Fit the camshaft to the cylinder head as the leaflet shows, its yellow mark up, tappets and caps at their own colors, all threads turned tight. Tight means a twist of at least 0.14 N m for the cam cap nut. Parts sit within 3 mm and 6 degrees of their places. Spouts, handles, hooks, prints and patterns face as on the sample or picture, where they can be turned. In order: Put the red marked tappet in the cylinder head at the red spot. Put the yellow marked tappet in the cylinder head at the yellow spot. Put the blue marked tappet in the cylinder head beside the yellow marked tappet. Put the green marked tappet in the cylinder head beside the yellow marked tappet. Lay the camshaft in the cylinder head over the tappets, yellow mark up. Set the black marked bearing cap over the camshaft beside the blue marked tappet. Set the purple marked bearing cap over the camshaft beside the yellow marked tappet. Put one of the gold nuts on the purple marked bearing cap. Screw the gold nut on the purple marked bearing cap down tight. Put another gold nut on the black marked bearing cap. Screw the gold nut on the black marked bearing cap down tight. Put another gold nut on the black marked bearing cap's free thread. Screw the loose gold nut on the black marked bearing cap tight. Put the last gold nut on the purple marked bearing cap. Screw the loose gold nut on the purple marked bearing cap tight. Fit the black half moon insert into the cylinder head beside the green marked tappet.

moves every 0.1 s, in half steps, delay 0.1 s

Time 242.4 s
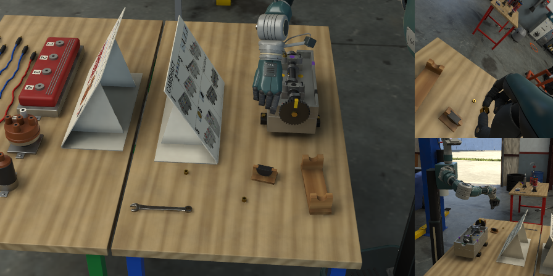C540 R546770605500600500483500401002t517534606i518559608m506545564r490542558l478541552e586707704

B493510416
B493510418
Rt501502499i501496497 B493510421
B494509425
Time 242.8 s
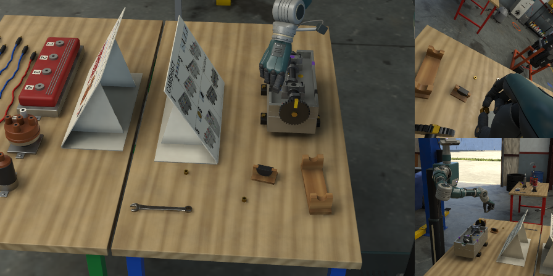C540 R554770628500600500459500409002t517534606i518559608m506545564r490542558l478541552e617707714

B494508430
B495508436
B495507442
B496506449
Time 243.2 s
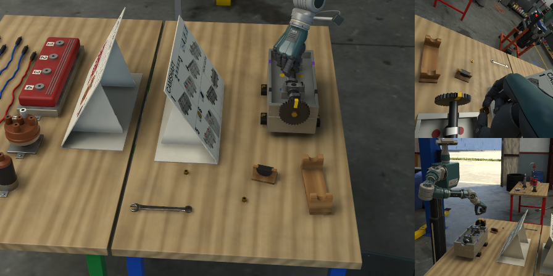C540 R564770645500600500442500419003t517534606i519558607m506545564r490542558l478541552e642707717

B496505458
B497504467
B498503477
B499502486
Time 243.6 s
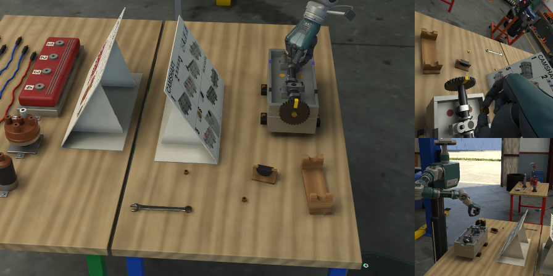C540 R572770654500600500433500426003t517534606i519558607m506545564r490542558l478541552e656707716

hold
hold
hold
hold
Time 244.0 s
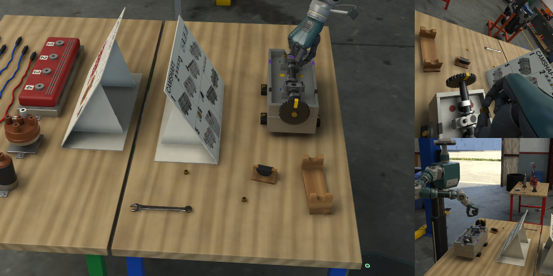C540 R573770655500600500432500427003t517534606i519558607m506545564r490542558l478541552e657707716

R503500497500494500500
R503500497500488500500
R500502497500478500500
R498502499500468500500
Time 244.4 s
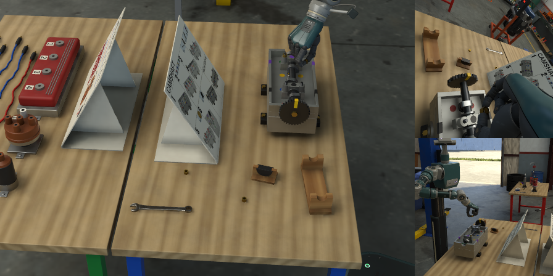C540 R573770655500600500436500423003t517534606i519558607m506545564r490542558l478541552e656707716

R499504502500458500500
R499506502500450500500
R500506500500444500500
R500506500500442500500
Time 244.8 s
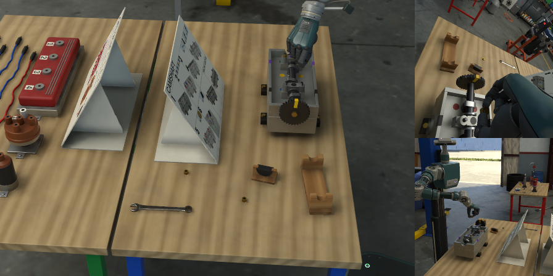C540 R573772656500600499464499407003t517534606i519558607m506545564r490542558l478541552e650710715

R499504502502442501500e456506487
R500506503502442501500
R502506501501442498500i500497499
R500506500501442498500
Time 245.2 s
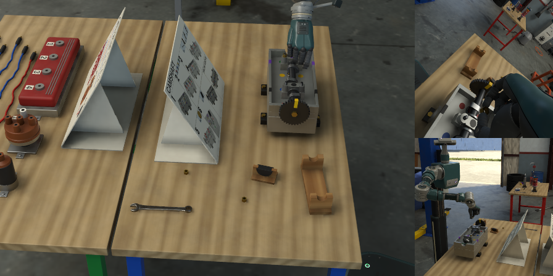C540 R573773657500600500505500400003t517534606i519558607m506545564r490542558l478541552e641711711

R499506502500442500500
R499506502500442500500e448498478
R502506501503442500500t501504499i501496499
R499504502503442500500
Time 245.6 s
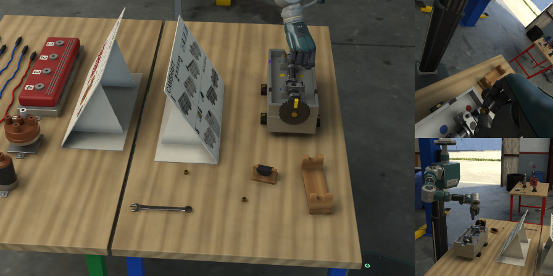C540 R572775657500600499546499411003t517534606i518558607m506545564r490542558l478541552e630712707

R500506500500442500500
R500508500500446500500
R502524501500458500500
R502538501501470498500
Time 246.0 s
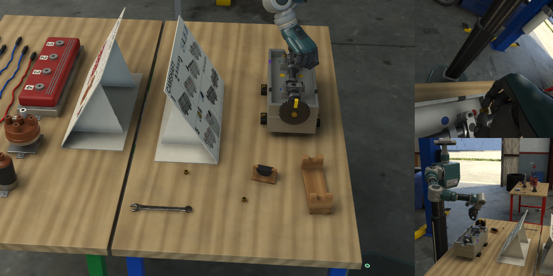C540 R572776658500600499577500437002t518534607i519558608m506545564r490542558l478541552e623713702

R501538498503484500500
R500528497e495506493
Re497500497
R501502498
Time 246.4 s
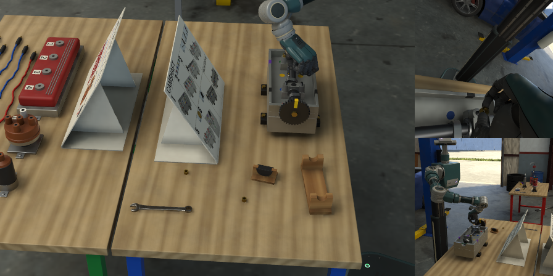C540 R572784658500600500583500445002t518534607i519558608m506545564r490542558l478541552e621715700

hold
hold
R502506494
R502512491
R504518488
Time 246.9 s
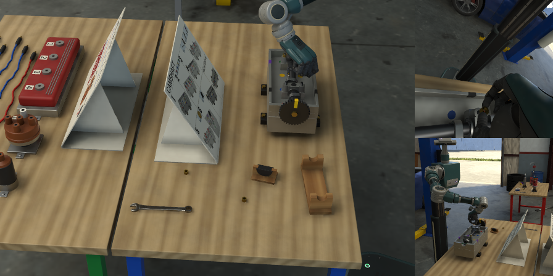C540 R572785658500600500583500445002t518534607i519558608m506545564r490542558l478541552e621716700

R503518487
R504516485
R504512488
R505508491
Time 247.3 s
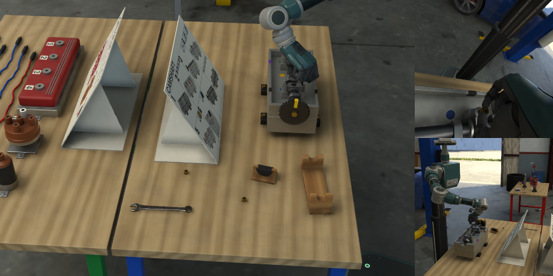C540 R573788656500600500583500445002t518534607i519558608m506545564r490542558l478541552e620718699

R504506493
hold
R501502496
R501502498
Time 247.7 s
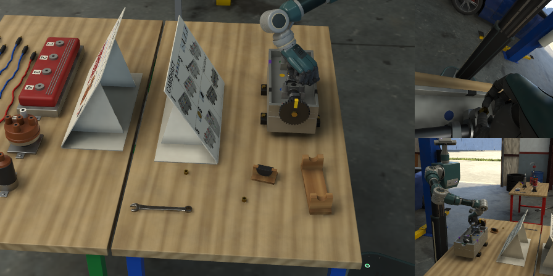C540 R573789655500600500583500445002t518534607i519558608m506545564r490542558l478541552e620718699

R501504498
R501506498
R501506498
R501504498500500500500
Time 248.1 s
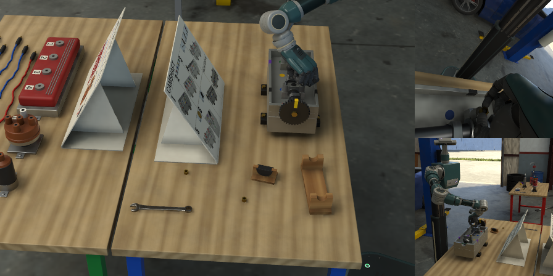C540 R573790655500600500583500445003t518534607i519558608m506545564r490542558l478541552e620719698

hold
hold
R501502498500532500500
R500502497500566500500e543504527
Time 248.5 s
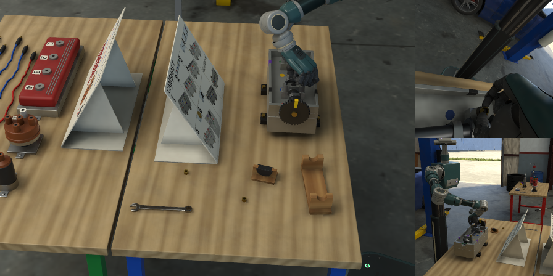C540 R573791655500600500579500438002t518534607i519558608m506545564r490542558l478541552e621719699

R501502498500590500500
R500502497502602501500
R500502497500608503500e587500542
R500500497499606502500
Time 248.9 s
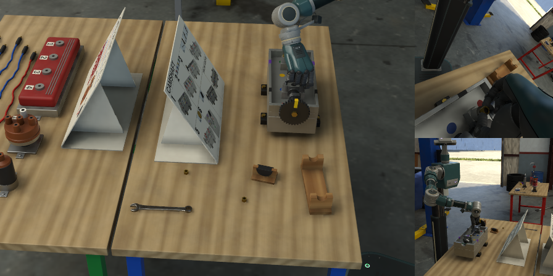C540 R572791656500600501520501402002t518534606i519557607m506545564r490542558l478541552e636720707

R501500498499598502500
R500500497499584502500t500503499i500498499
R501500496499550502500t500501500i500499500
Rt500499500i500501500
